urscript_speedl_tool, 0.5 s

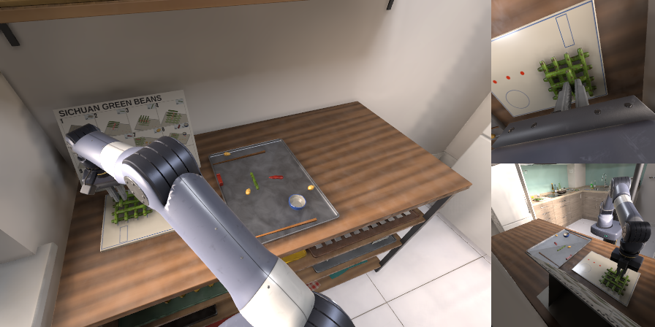R -393 592 459, 1 100 0, -95 1 -32, 10. Base. Camera 674, 0 70 72, 100 0 0

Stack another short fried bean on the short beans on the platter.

speedl(in_tool([0.006, 0.000, 0.038, 0.02, 0.01, -0.02]), a=5)
rq_move(238)
set_base([0.000, 0.000, 0.000])
